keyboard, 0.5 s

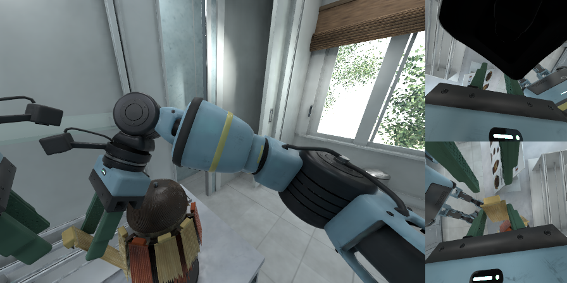R -191 222 161, -35 84 -41, -75 1 66, 46. L -228 177 128, 15 97 17, 76 0 -65, 39. Base. Camera 601, 0 34 94, 100 0 0

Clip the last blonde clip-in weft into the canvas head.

R> d90 f25 k3 e3 j3 x12 L> a64 f2 w4 i3 q18 l2 z31
